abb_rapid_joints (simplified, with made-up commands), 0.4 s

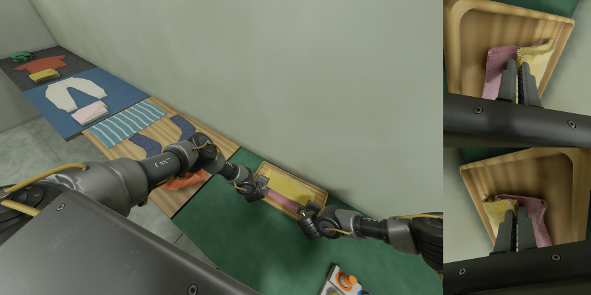R joints 64 19 -128 82 -18 -60 58, 573 -200 39, 69 -13 -71, -70 13 -71, 4. L joints 62 1 -126 63 -13 -45 40, 614 21 38, 69 -13 -71, 70 -13 70, 5. Torso joints 921. Base. Head 25 48. Camera 122 33 815, 61 28 -75, 42 -91 0
T_ROB_R: MoveAbsJ [64.1,18.8,-127.9,82.1,-17.9,-60.3,58.2], v10, fine, tool0;
T_ROB_R: g_MoveTo 4.4;
T_ROB_L: MoveAbsJ [62.2,1.4,-125.9,63.3,-12.9,-44.9,40.1], v10, fine, tool0;
T_ROB_L: g_MoveTo 4.7;
Set_torso [921.4];
Set_base [0.0,0.0,0.0];
Set_head [24.6,48.2];

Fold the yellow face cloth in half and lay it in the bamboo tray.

T_ROB_R: MoveAbsJ [64.2,19.4,-126.7,83.4,-19.5,-61.0,58.4], v20, fine, tool0;
T_ROB_R: g_MoveTo 22.4;
T_ROB_L: MoveAbsJ [62.5,1.7,-125.0,64.5,-14.4,-45.3,40.4], v20, fine, tool0;
T_ROB_L: g_MoveTo 21.6;
